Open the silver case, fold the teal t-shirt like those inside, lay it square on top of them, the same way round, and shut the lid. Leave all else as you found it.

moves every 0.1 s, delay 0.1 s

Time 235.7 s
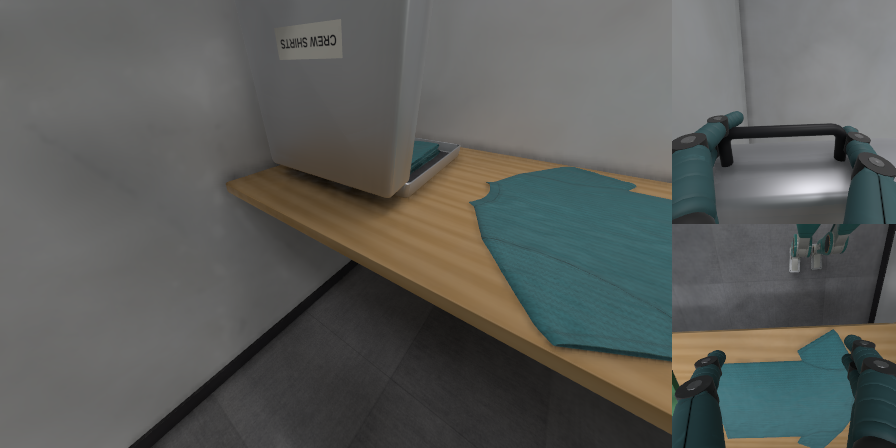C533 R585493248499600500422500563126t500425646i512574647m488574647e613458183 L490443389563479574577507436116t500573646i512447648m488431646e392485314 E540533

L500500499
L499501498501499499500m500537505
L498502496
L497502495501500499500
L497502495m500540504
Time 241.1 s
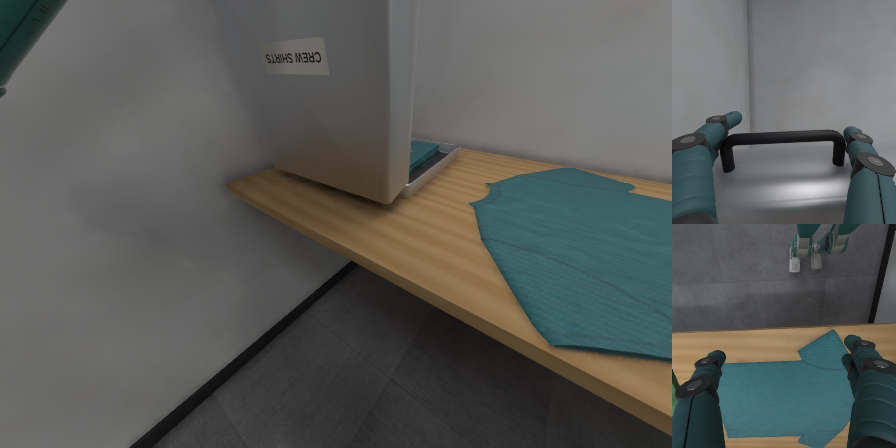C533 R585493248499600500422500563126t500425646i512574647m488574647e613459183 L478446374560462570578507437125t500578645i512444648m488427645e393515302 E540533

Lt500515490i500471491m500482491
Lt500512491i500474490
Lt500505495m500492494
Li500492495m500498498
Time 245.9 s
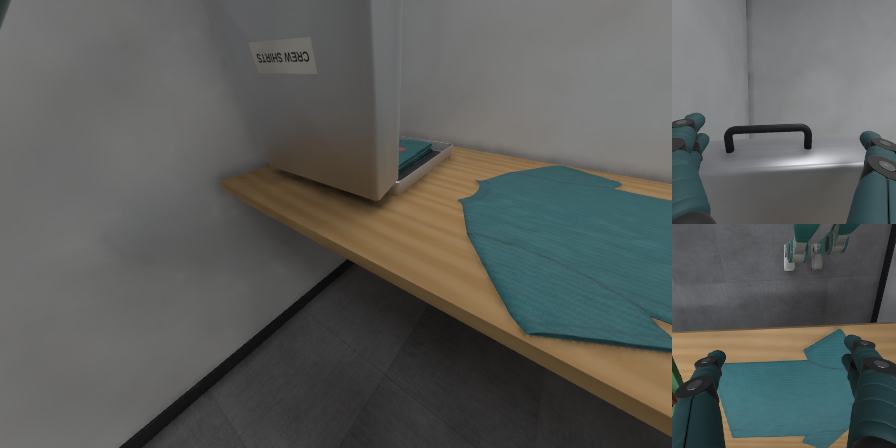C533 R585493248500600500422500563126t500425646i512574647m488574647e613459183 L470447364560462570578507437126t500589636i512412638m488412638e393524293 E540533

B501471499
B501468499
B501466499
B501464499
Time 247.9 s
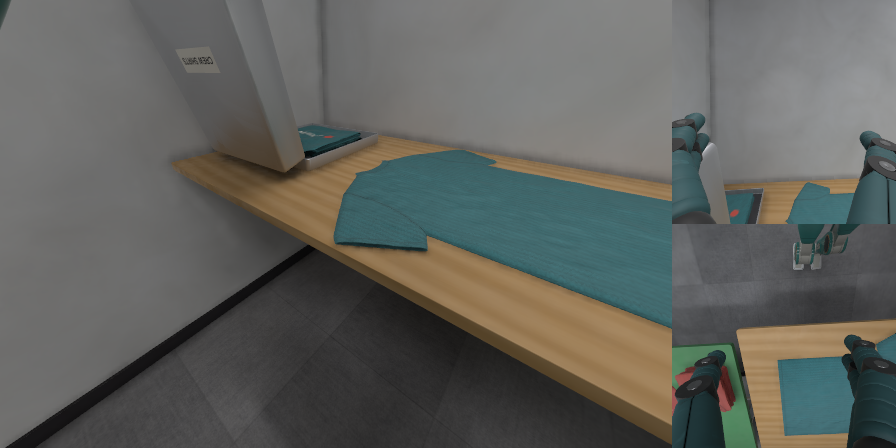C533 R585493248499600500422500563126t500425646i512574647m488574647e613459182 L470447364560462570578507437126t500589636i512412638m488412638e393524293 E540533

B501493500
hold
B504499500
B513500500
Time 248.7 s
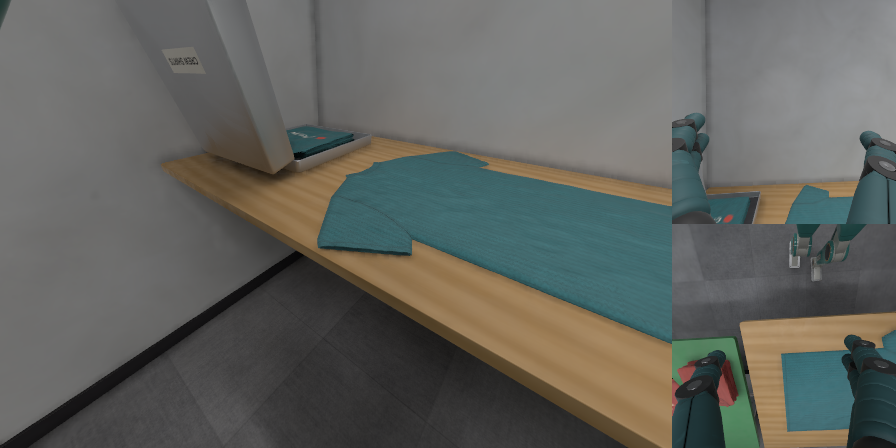C533 R585493248500600500422500563126t500425646i512574647m488574647e613459183 L470447364560462570578507437126t500589636i512412638m488412638e393524294 E540533

B561499500
B564499500
B567499500
B566499500
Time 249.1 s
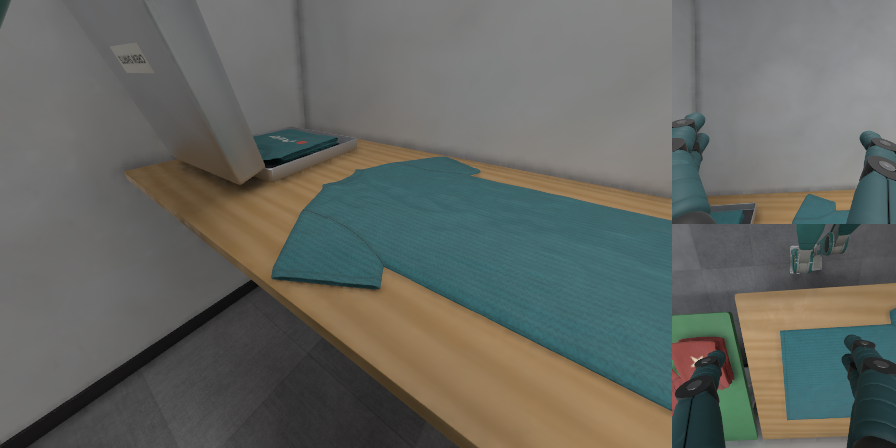C533 R585493248500600500422500563126t500425646i512574647m488574647e615459186 L470447364560462570578507437126t500589636i512412638m488412638e395524296 E540533

B564499500
B559499500
B552499500
B544499500
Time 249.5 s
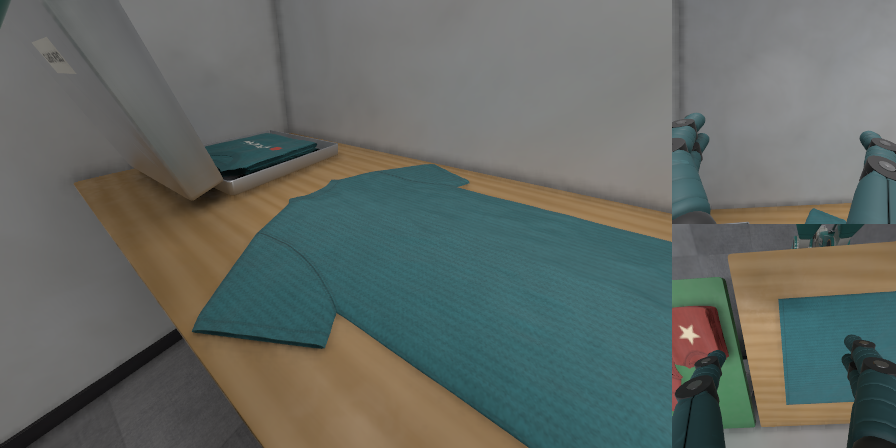C533 R585493248499600500422500563126t500425646i512574647m488574647e614459184 L470447364560463570578507437126t500589636i512412638m488412638e394524295 E540533

B535499500
B523499500
B511500500
hold
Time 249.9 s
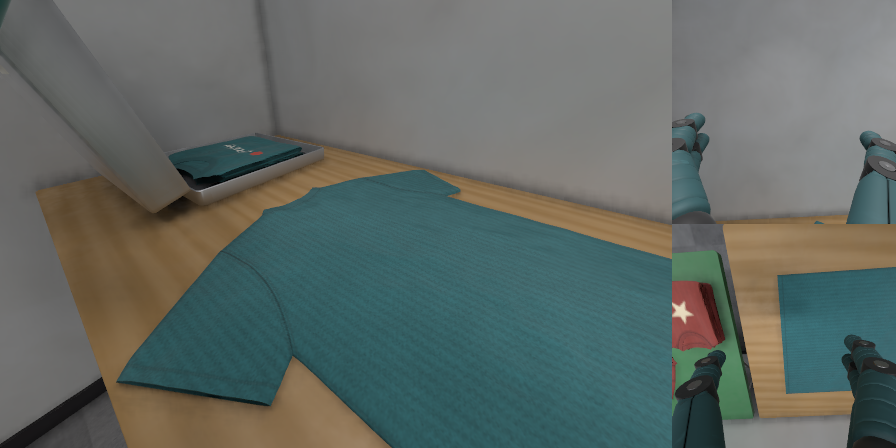C534 R585493248499600500422500563126t500425646i512574647m488574647e612458182 L470447364560463570578507437126t500589636i512412638m488412638e392524293 E540533

hold
hold
hold
hold
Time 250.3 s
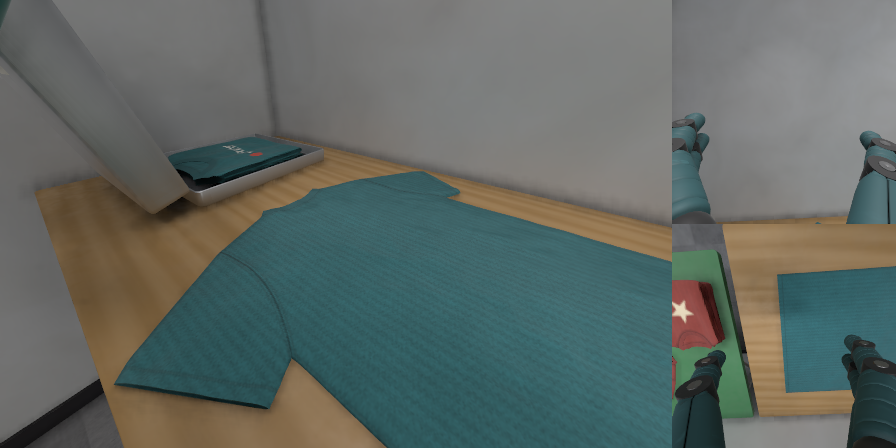C533 R585493248499600500422500563126t500425646i512574647m488574647e613459183 L470447364560462570578507437126t500589636i512412638m488412638e393524293 E540533

hold
hold
L510497493500502500500
L523497487499503501500
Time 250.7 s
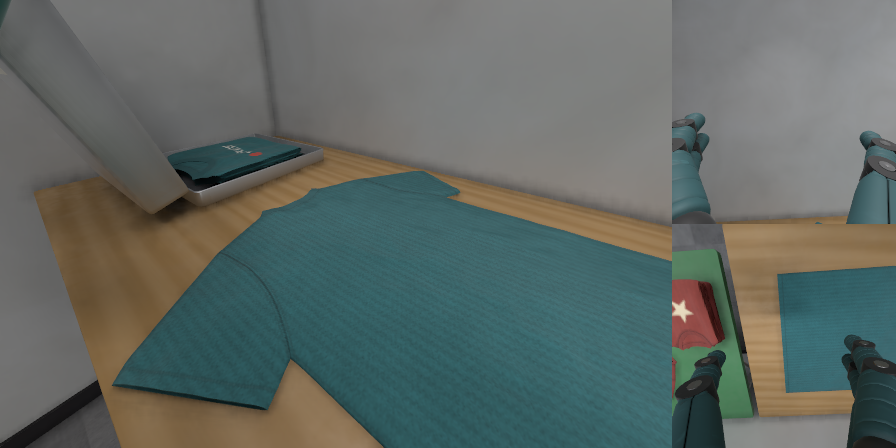C533 R585493248500600500422500563126t500425646i512574647m488574647e613459183 L470447364560462570577507437126t500589636i512412638m488412638e394524294 E540533

L530500486498504501500
L532502486498504502500
L534503486498505502500
L535504485498505502500
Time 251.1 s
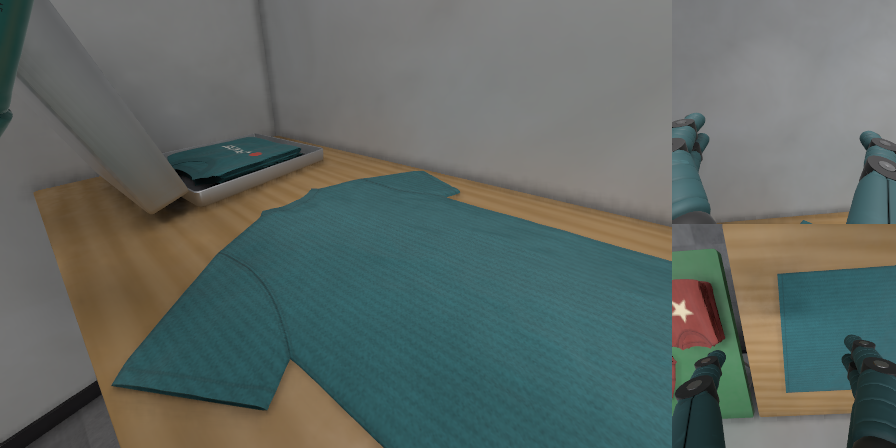C533 R585493248500600500422500563126t500425646i512574647m488574647e613459183 L483447358565465567574508433126t500589636i512412638m488412638e403525300 E540533

L536505486497506502500
L537505487497506502500
L537506487497506503500
L537506488497506503500
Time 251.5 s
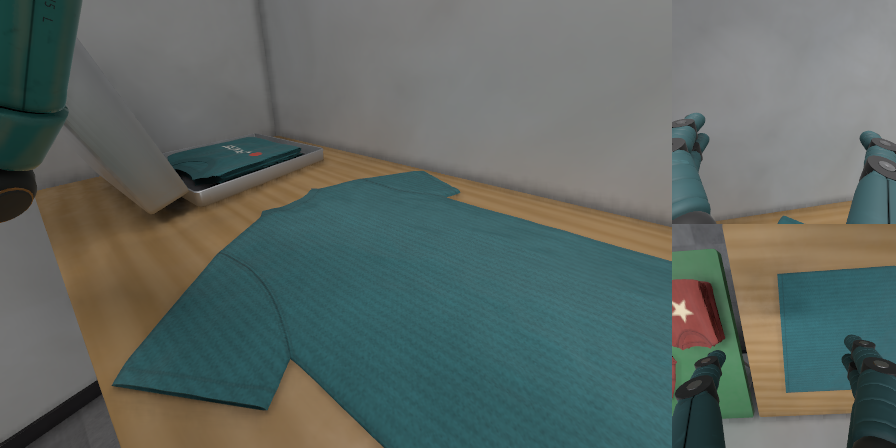C533 R585493248500600500422500563126t500425646i512574647m488574647e613459183 L499449352572470563568507427126t500589636i512412638m488412638e413526305 E540533

L537507489497506503500
L537508491497507503500
L536508493497507503500
L534508494497507503500
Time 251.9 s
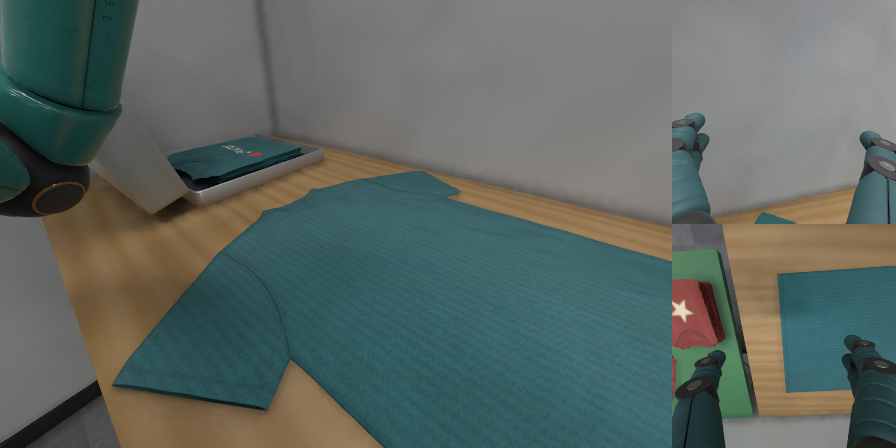C533 R585493248500600500422500563126t500425646i512574647m488574647e613459183 L515452347578476557560506420126t500589636i512412638m488412638e423524310 E540533

L533510496496508503500
L531510498496508503500
L528510500497507503500
L526511503497508503500
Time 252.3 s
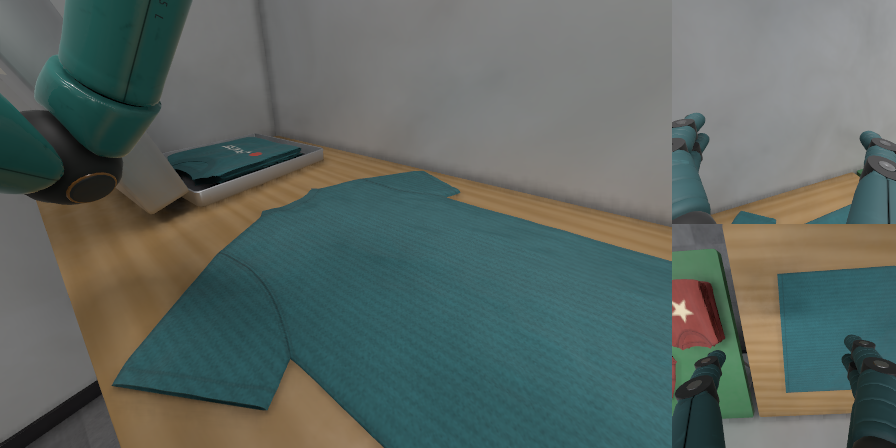C533 R585493248500600500422500563126t500425646i512574647m488574647e613459183 L529456346585482549551504414126t500589636i512412638m488412638e430522313 E540533

L523512506496508503500
L519512509496507504500
L515513512495505505500
L512514515495502506500
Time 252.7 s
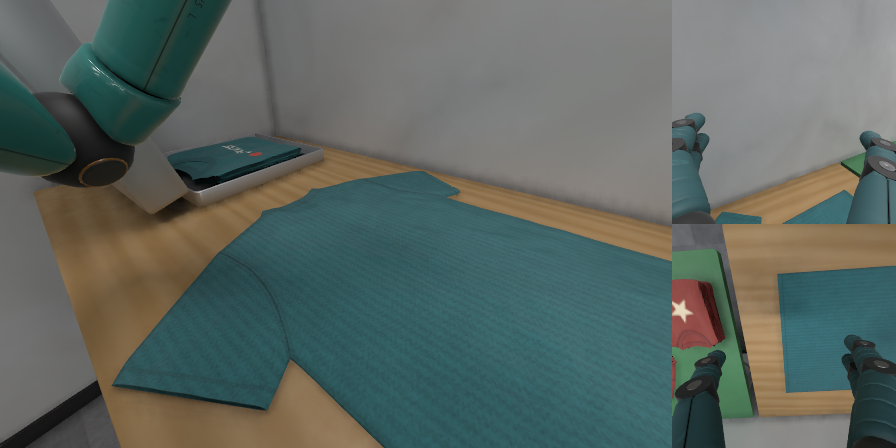C533 R585493248500600500422500563126t500425646i512574647m488574647e613459183 L539461349591489541541501409126t500589636i512412638m488412638e430517316 E540533

L510516520493496508500
L510519526492491510500
L510521531492489511500
L509523534492488511500
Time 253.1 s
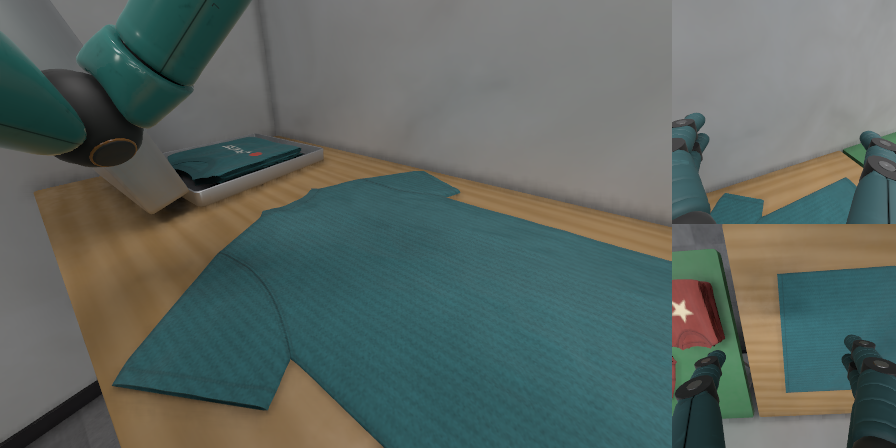C533 R585493248500600500422500563126t500425646i512574647m488574647e613459183 L544471361587507549549497413126t500589636i512412638m488412638e436514319 E540533

L507525537492488511500
L505525539492488511500
L502524539491488511500
L500523536491488512500
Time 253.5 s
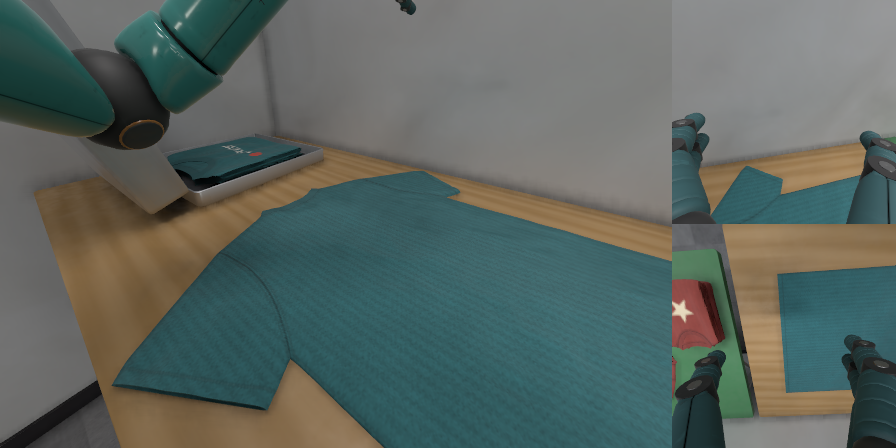C533 R585493248500600500422500563126t500425646i512574647m488574647e613459183 L546482377574527561565496424126t500589636i512412638m488412638e444509322 E540533

L497520532492489512500
L493516528492488511500
L488510522492487509500
L484506517493486507500e506483506
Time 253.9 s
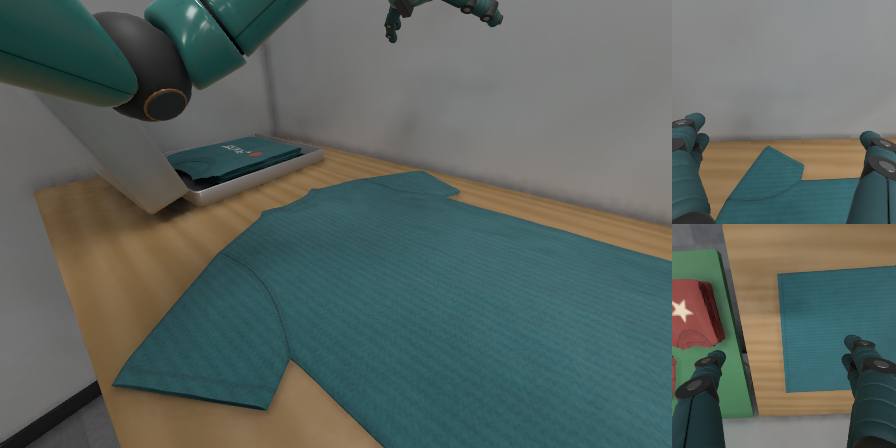C533 R585493248500600500422500563126t500425646i512574647m488574647e613459183 L542489390557546568577498437126t500589636i512412638m488412638e450501324 E540533

L478504515495484504500e495482507
L473503516497482502500e488481508
L469502517498482501500e485479508
L466503519497483501500e484478507
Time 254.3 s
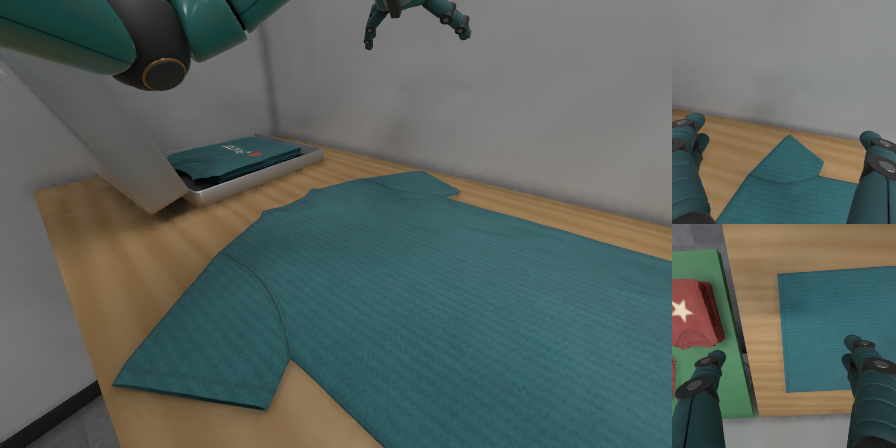C533 R585493248499600500422500563126t500425646i512574647m488574647e613459183 L533491396539552576589499455126t500589636i512412638m488412638e446493327 E540533

L464501520497483500500e483475507
L462502521497483500500e484476506
L461502522497483501500e487478505
L461500522497483501500e491483503
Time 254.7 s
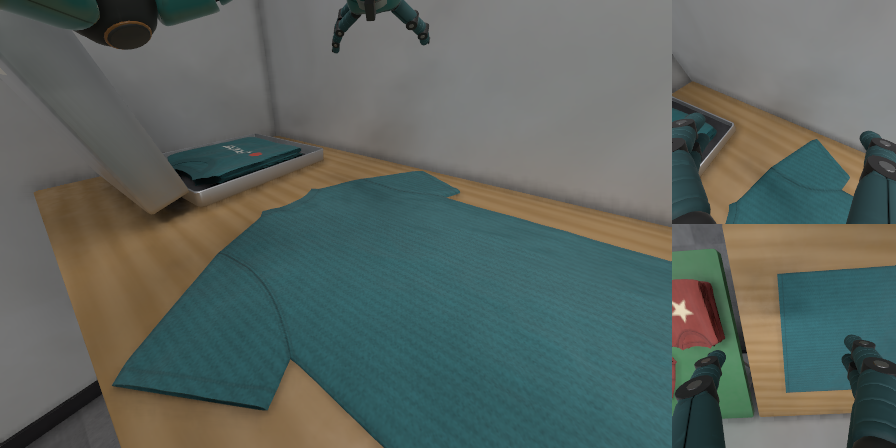C533 R585493248499600500422500563126t500425646i512574647m488574647e613459183 L516492405518555581598498479126t500589636i512412638m488412638e440483330 E540533

L462501520497483501500e494485502
L463501519497484500500e495485501
L464500518497484500500
L466500517498484501500e502488501
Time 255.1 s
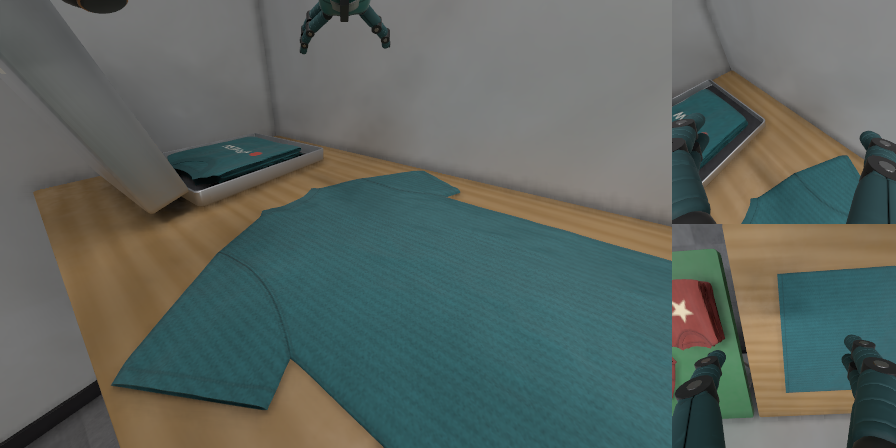C533 R585493248500600500422500563126t500425646i512574647m488574647e613458183 L499492413498559581600498504126t500589636i512412638m488412638e438477330 E540533

L470502514498485501500e504488501
L472500513499485500500e504486501
L472498510499485500500e503486501
L471501507499485500500e503492501
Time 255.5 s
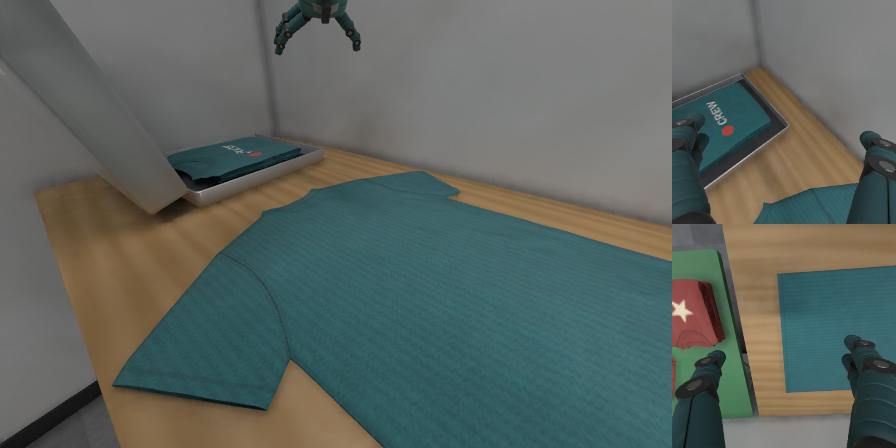C533 R585493248500600500422500563126t500425646i512574647m488574647e613459183 L486493419480561577596499527126t500589636i512412638m488412638e439472331 E540533

L472500505500486500500e501493500
L473499504501487500500e500491500
L473500502500487500500e500493500
L473501500499487500500
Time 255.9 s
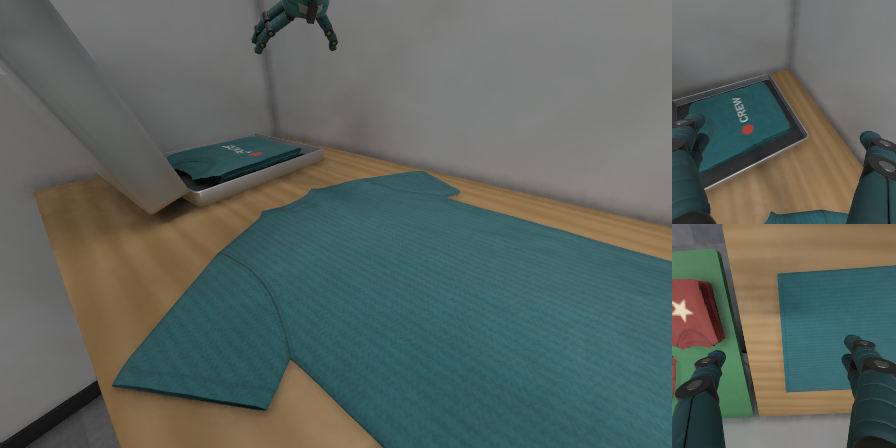C533 R585493248500600500422500563126t500425646i512574647m488574647e613459183 L472493421463561569588499548126t500589636i512412638m488412638e439469331 E540533

L474500499500487500500
L475500499500488500500e498493500
L477500498500489500500e498492500
L477499497500489500500
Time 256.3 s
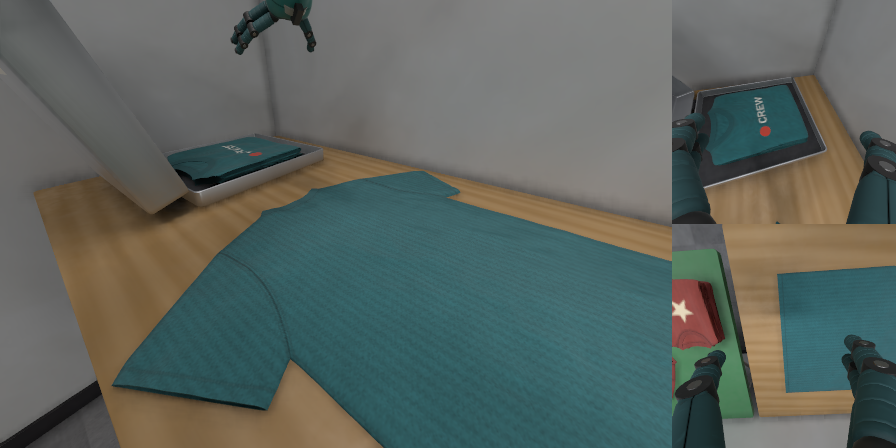C533 R585493248499600500422500563126t500425646i512574647m488574647e613459183 L460493421451562562578499563126t500589636i512412638m488412638e438467331 E540533

L479500497500490500500
L480500497500491501500e498494500
L482500497500491500500
L484500497500492500500
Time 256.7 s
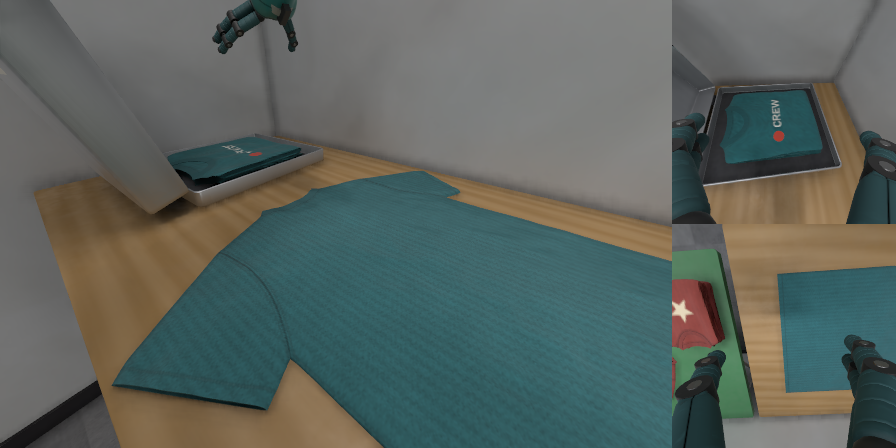C533 R585493248499600500422500563126t500425646i512574647m488574647e613459183 L452493419442561554568499574126t500589636i512412638m488412638e437465331 E540533

L490501498
hold
L500499500500499500500
hold
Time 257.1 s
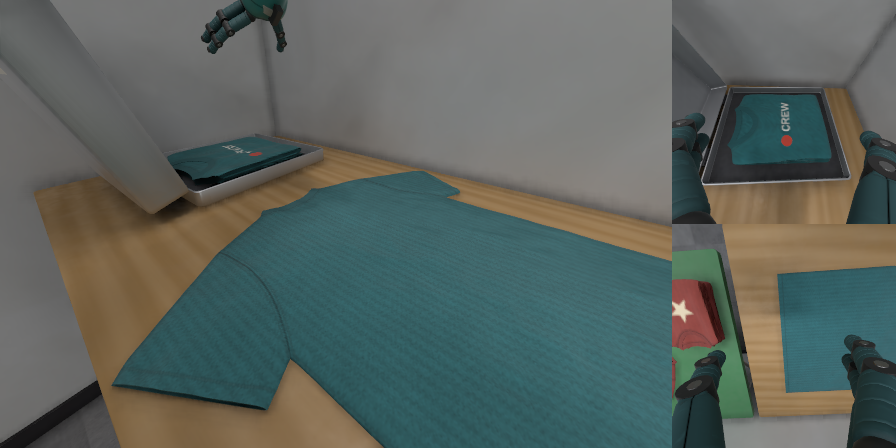C533 R585493248500600500422500563126t500425646i512574647m488574647e613459183 L449493418440561551565499576126t500589636i512412638m488412638e437465331 E540533

L501500500500500500500
hold
Lt500498502i500502502m500502502
Lt500493505i500507505m500506505
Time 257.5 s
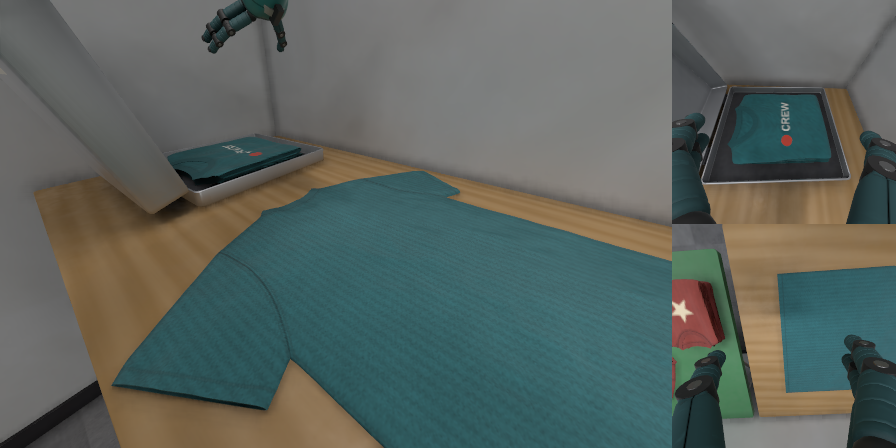C533 R585493248500600500422500563126t500425646i512574647m488574647e613459183 L449493418440561551565499576126t500589637i512412638m488412638e437465331 E540533

Lt500489507i500511507m500511507
Lt500488507i500512507m500512507
hold
hold
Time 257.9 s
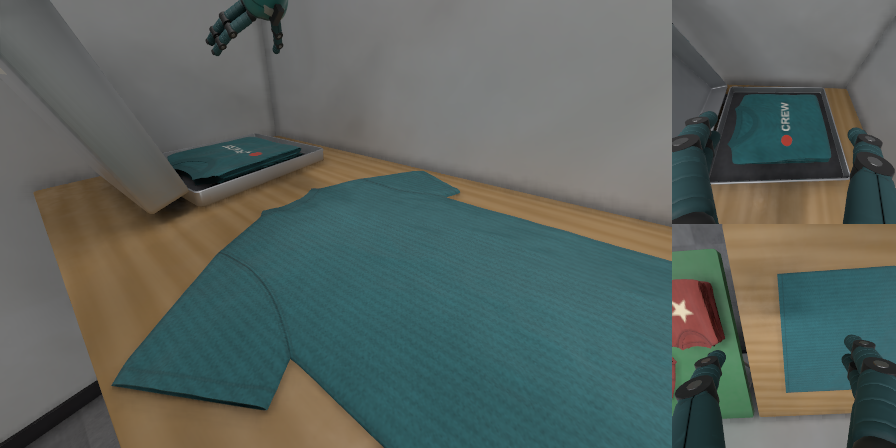C533 R585493248499600500422500563126t500425646i512574647m488574647e613459183 L449493418440561551565499576126t500577644i512424646m488424645e437465331 E540533

hold
hold
R500500503501500499500t500504500i500496500m500496500 L508500498499503499500t500496500i500505500m500505500
R501501505503500498500t500512500i500488500m500488500e499495498 L517501495498507499500t500488500i500513500m500513500
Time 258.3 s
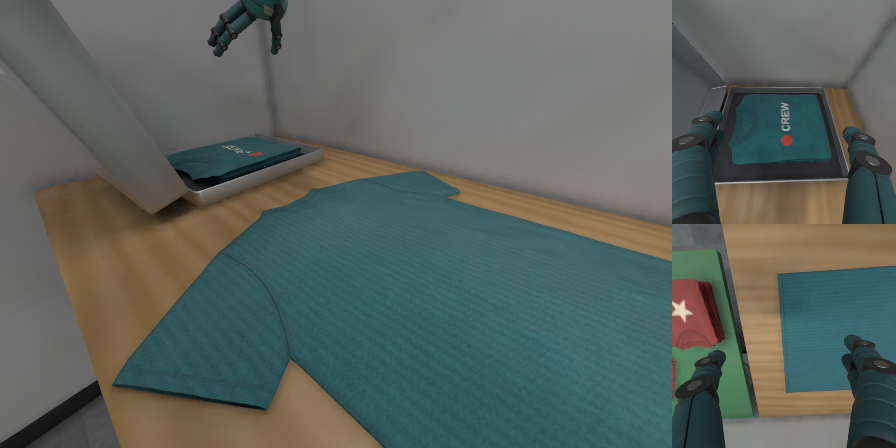C533 R585493249500600501422500563126t500428646i512571647m488571647e613459183 L451493418442562553567499574126t500573645i512429647m488429647e437465331 E540533

R501504507504500498500e499493497 L522501493498509499500t500488500m500513500
R502506508504500499500t500510499i500490499m500490499e499495498 L523502492498510499500t500490500i500511500m500512500
R502508509503500499500t500507499i500490499m500490499 L525503491497511499500t500493500i500511500m500512500
R503508510504500498500t500506500i500489500m500489500 L527502491497512498500t500494500i500512500m500512500
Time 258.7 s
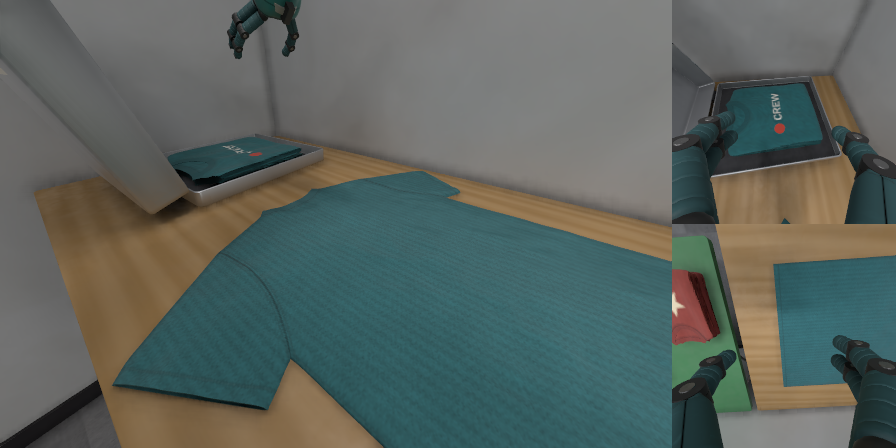C533 R586495252502600506423498563101t500440645i512558647m488558647e612457182 L460494415450565558576501565101t500561646i512442647m488443647e435465330 E540533

R502510511504500498500t500506500i500488500m500488500 L529504490497513498500t500495500i500511500m500512500
R502510512505500498500t500506500i500487500m500487500 L529504490497514498500t500494500i500511500m500512500
R503510512505500497500t500507500i500488500m500488500 L530505489496515498500t500492500i500512500m500512500
R503510513505500497500t500508500i500488500m500488500 L529505488496515498500t500491500i500512500m500512500
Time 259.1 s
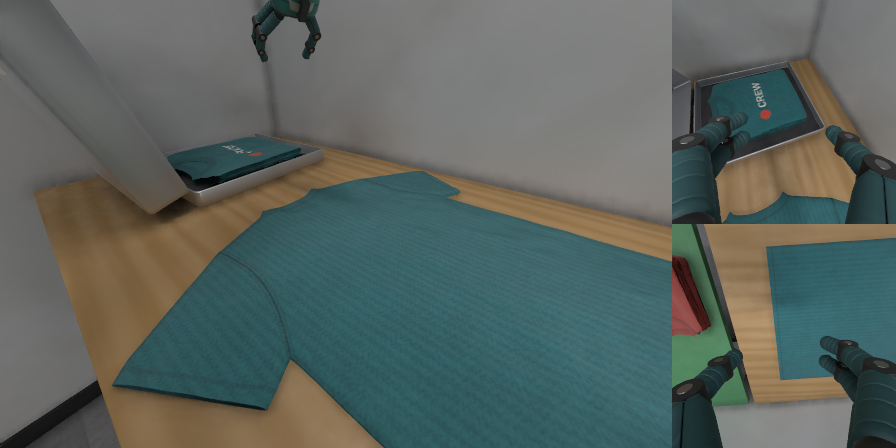C533 R587500258506599513422496563077t500448645i512542646m488542646e613460183 L475496410467569564589501545076t500552646i512458647m488460647e434465330 E540533

R503511514505500498500t500509500i500488500m500488500 L529506487496516498500t500491500i500512500m500512500
R503511514506501498500t500509500i500490500m500490500 L528506487496516498500t500491500i500510500m500505500
R503511513506501497500t500509500i500495500m500495500 L527507487496517499500t500491500i500505500m500505500
R503512513505500497500t500509500i500497500m500497500 L525508486496517500500t500491500i500504500m500503500
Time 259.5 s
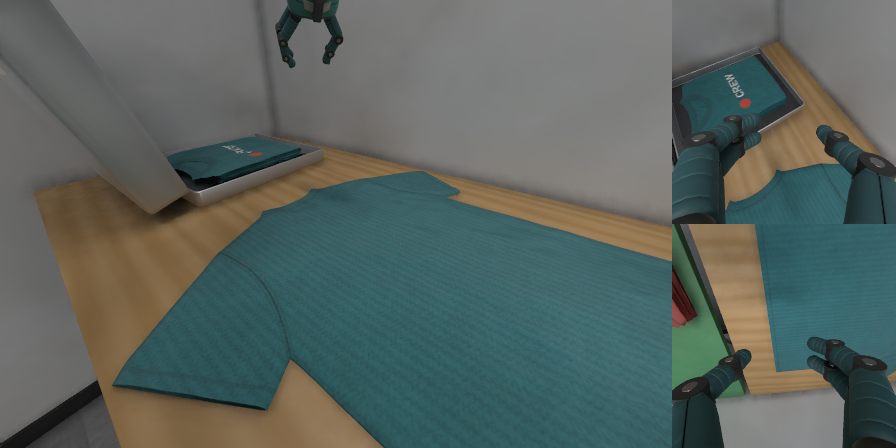C533 R588504263509597520423494563057t500457646i512532647m488532647e613463185 L486498405482573566597501525058t500542646i512468647m488467647e432466330 E540533

R503513514505500497500t500511500i500498500m500498500 L523509486496516501500t500489500
R503512515506500497500t500507499i500493499m500493499 L523509486496516502500t500493499i500508499m500507499
R503511514506500497500t500502500i500499500m500499500e500513504 L523510486496517503500t500498500i500501500m500501500
R503512514506500498500t500506499i500496499m500496499 L522511486497517504500t500494499i500504499m500504499
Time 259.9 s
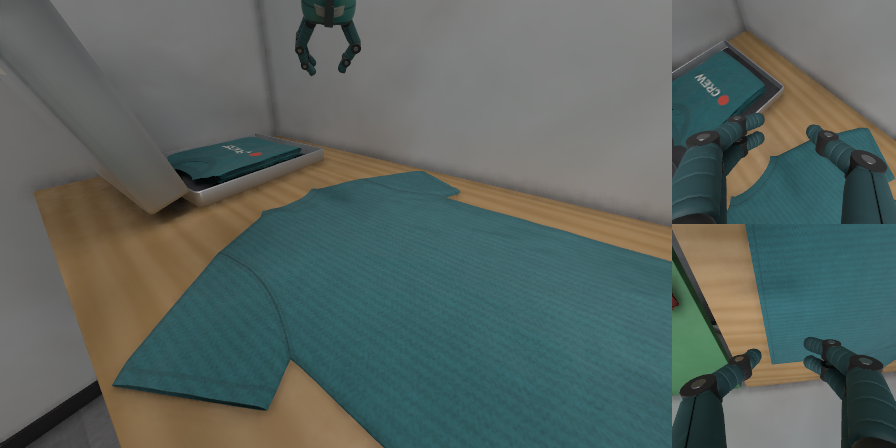C533 R589510270513595529422492563044t500466645i512528646m488528646e613467187 L498503398497577564600506497044t500533645i512472647m488472646e431467330 E540533

R503512514506500498500t500502500i500502500m500502500 L521512486497516504500t500498500i500497500m500498500
R503511514505500497500 L519512486496516504500
R503511513505501497500 L518512487496516503500
R503511513505501498500 L516513488497515503500
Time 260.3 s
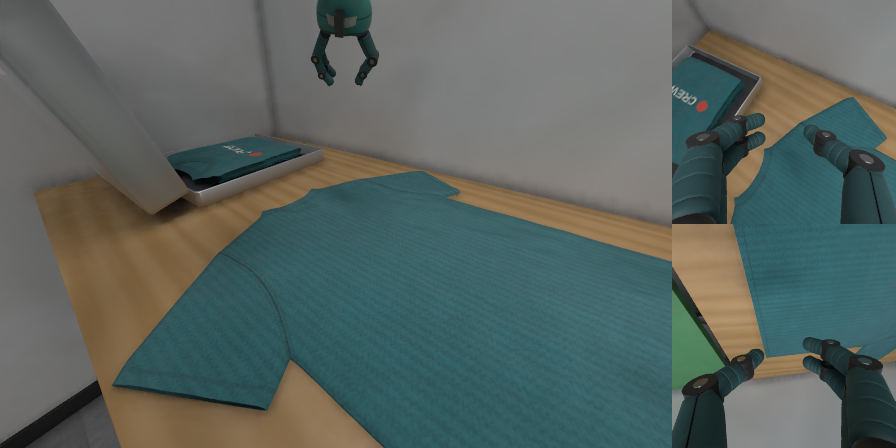C533 R591515276516592535423490563043t500469645i512529646m488529646e613471189 L505508393507580560597510476043t500531645i512471646m488471646e432469330 E540533

R503511512505500498500 L515513488497515503500
R502510512505500498500 L514512488497514503500
R502510511505500498500 L512512489497513503500
R502509510504500498500 L510512489497512503500
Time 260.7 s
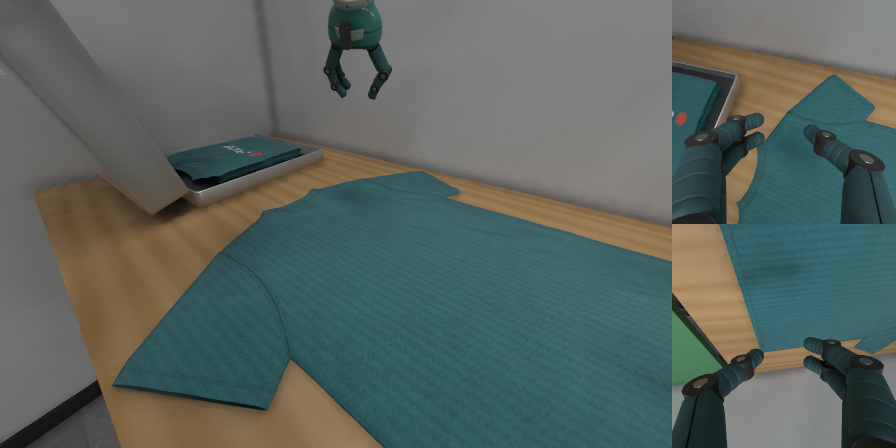C533 R592519281519589542423487562043t500469645i512529646m488529646e612475190 L512513388515582555589513456043t500531645i512470646m488471646e432470330 E540533

R502508510504500498500 L508512490498512503500
R502507509503500498500 L507511491498511502500
R502507508503500498500 L506510492498509502500
R502506507503500498500 L505508493498508502500
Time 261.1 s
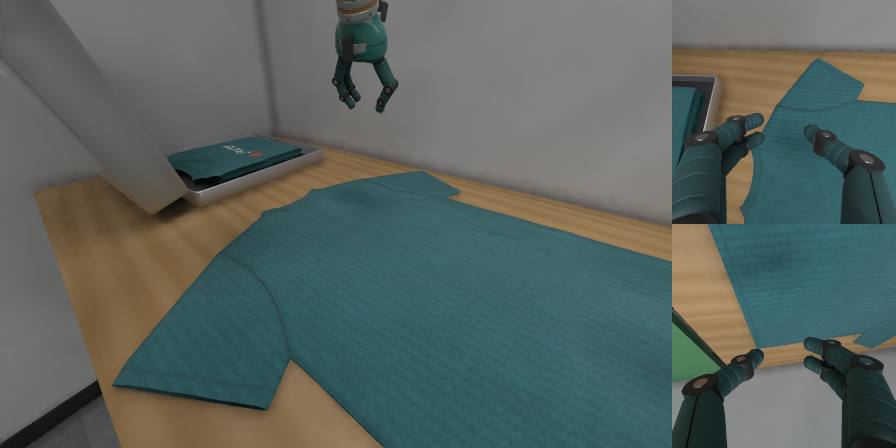C533 R593522285521586546422487561043t500469645i512529646m488529646e612478191 L515518384520585549580514442043t500531645i512470646m488471646e432472330 E540533

L503505496
hold
hold
L500500500500500500500
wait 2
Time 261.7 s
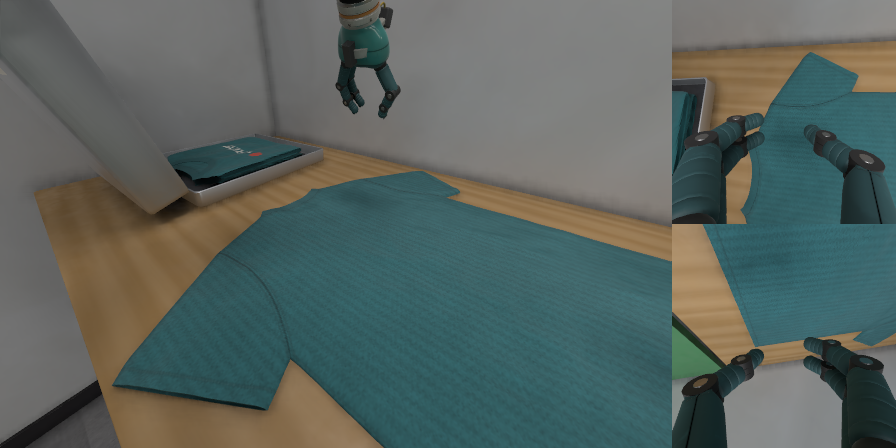C533 R593523286522585547422486561043t500469645i512529646m488529646e612479191 L516519382521585547578515439043t500531645i512470646m488471646e432472330 E540533

R500501500 L499500499
R500503500 L499501499
R500505500 L499502499
L499501499
hold
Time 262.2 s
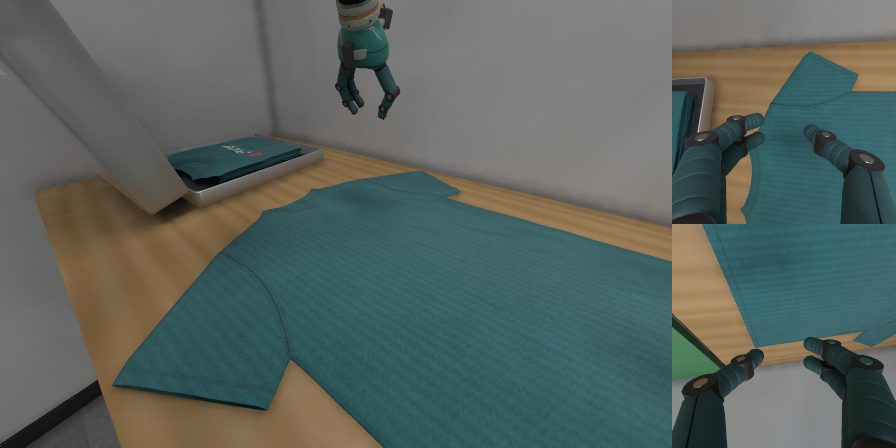C533 R593524286522585547422486561043t500469645i512529646m488529646e612480191 L516520382521585547578515439043t500531645i512470646m488471646e432473330 E540533

hold
hold
B498500500
B491498500
B480494501
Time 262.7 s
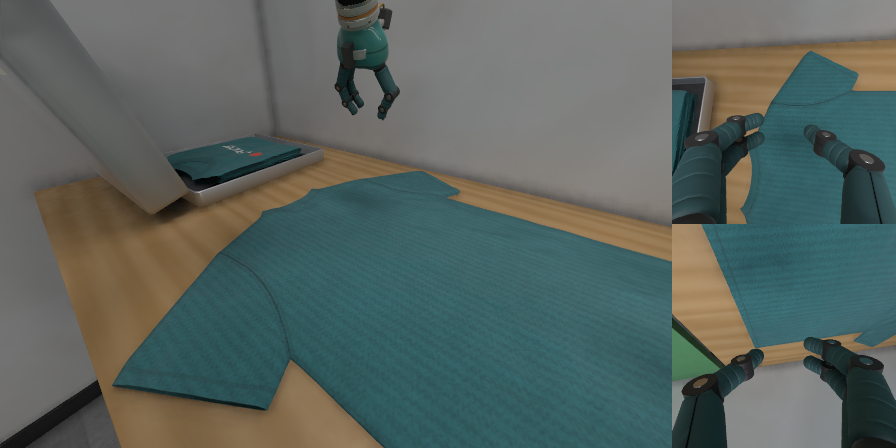C533 R593524286522585547422486561043t500469645i512529646m488529646e611480190 L515520382521585547578515439043t500531645i512470646m488471646e431472329 E540533

B467490502
B455487502
B446485502
B441484503
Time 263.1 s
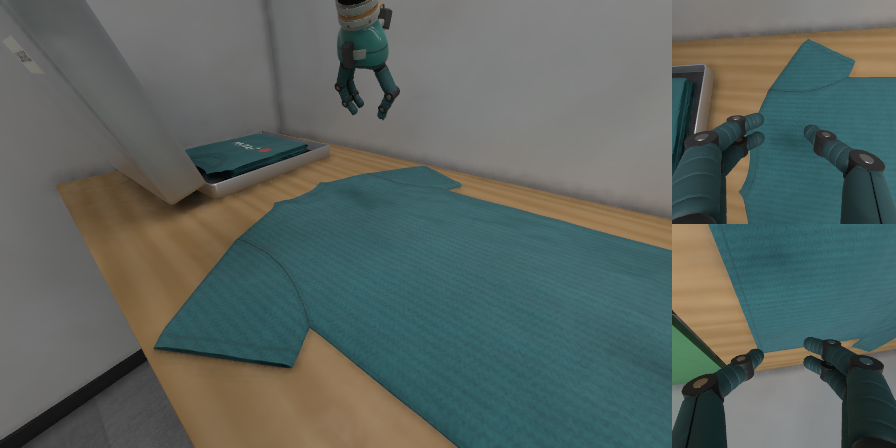C533 R593524286522585547422486561043t500469645i512529646m488529646e612480191 L515519382521585547578515439043t500531645i512470646m488471646e432472330 E540533

B439483503
B440483503
B444484502
B450486502
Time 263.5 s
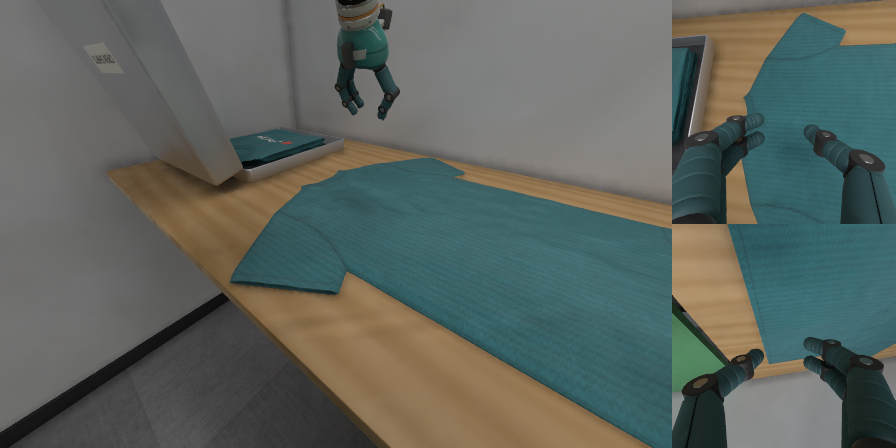C533 R593524286522585548422486561043t500469645i512529646m488529646e611480189 L515519382521585548578515439043t500531645i512470646m488471646e431473328 E540533

B458488502
B469492502
B481495501
hold
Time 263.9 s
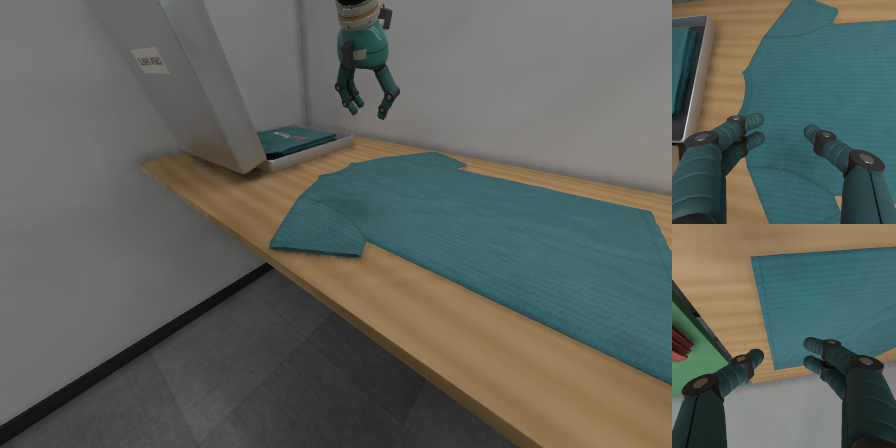C533 R593524286522585548422486561043t500469645i512529646m488529646e612480192 L515519382522585548578515439043t500531645i512470646m488471646e432473331 E540533

hold
B500500500
E487498
E461496
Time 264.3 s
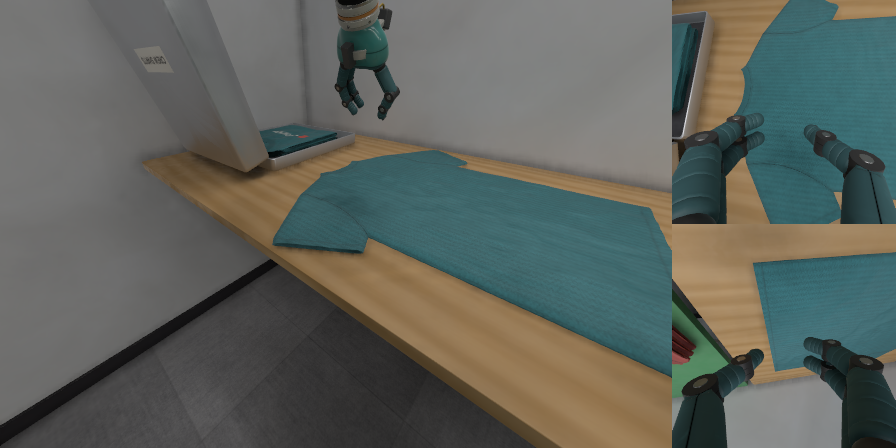C533 R592524287522585547421486560043t500469645i512529646m488529646e612480192 L514520382521586548578515439043t500531645i512470646m488471646e431473329 E539533

E428493
E403491
E396490
E411492
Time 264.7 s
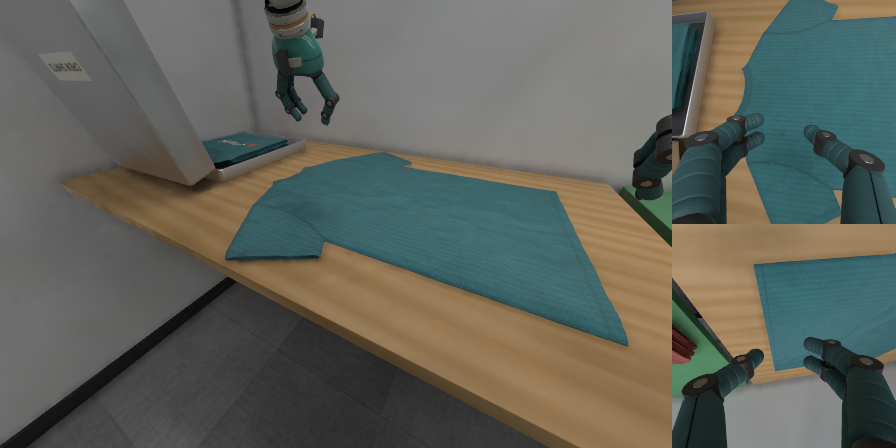C532 R572525311507585552407486535043t500469645i512529646m488529646e618480226 L469520379506585552592515465043t500531645i512470646m488471646e405473305 E523531

E443495
hold
hold
hold
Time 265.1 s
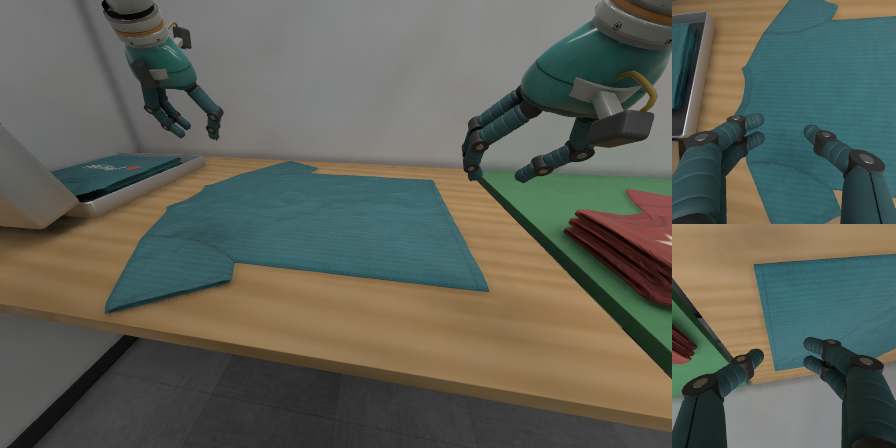C530 R549525326494585552402486511043t500469645i512529646m488529646e615481255 L432521367493585552598515489043t500531645i512470646m488471646e389474279 E508530

hold
hold
hold
R500500500501500500500 L499498493501500500500
R500501499 L498501485
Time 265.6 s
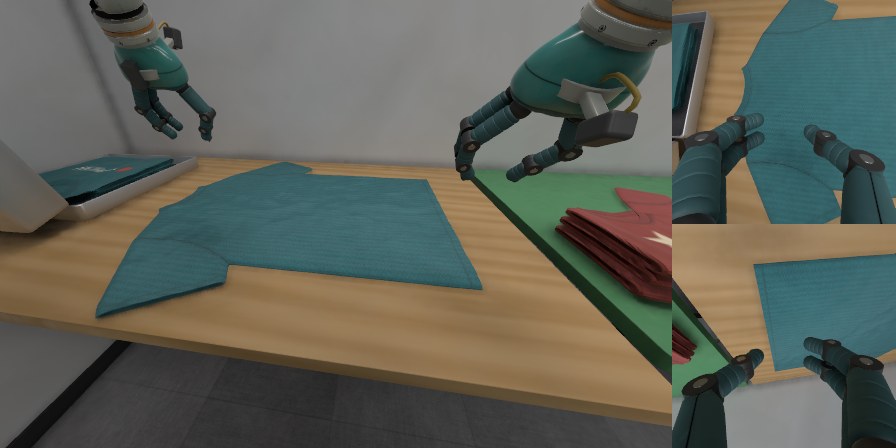C530 R548525326494585552402486510043t500469645i512529646m488529646e615481256 L432520365493585552598515489043t500531645i512470646m488471646e388473277 E508530

R499506498 L497508480
R499511499 L496513478
R499513499 L496516476500501499500
R500513499 L496516474
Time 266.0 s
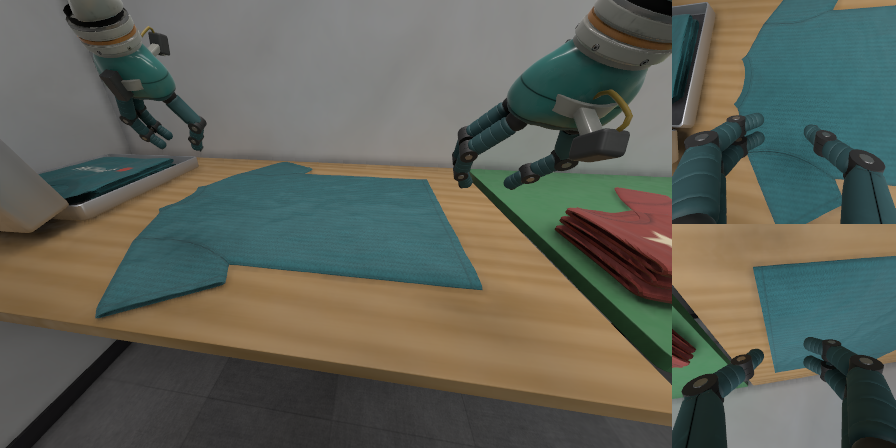C530 R548529326494585553402486511043t500469645i512529646m488529646e615483255 L430525356494585553598514489043t500531645i512470646m488471646e381474272 E508530

R499515498500500499500 L496518472
R499516499500501499500 L496519470
R499517499 L495520469
R500517499 L495519469
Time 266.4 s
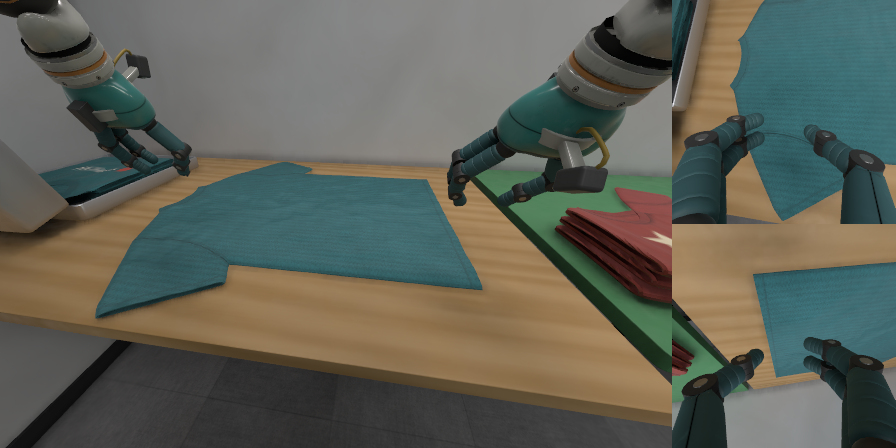C530 R548537325495585553402487511043t500469645i512529646m488529646e614487255 L428534341494585553598514489043t500531645i512470646m488471646e375475264 E508530

R500517498 L495520468499500499500
R499516498 L495520467
R499516498 L495520468
R500517499 L496519470500501500500
